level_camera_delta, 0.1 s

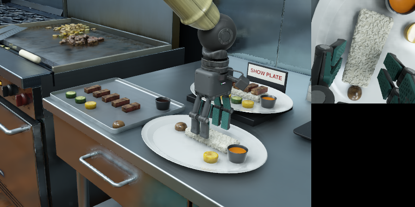R 142 409 893, 1 100 1, -75 1 -66, 65. Camera 458, 1 37 93, 100 -2 0

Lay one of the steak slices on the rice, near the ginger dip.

R475485524500500500499
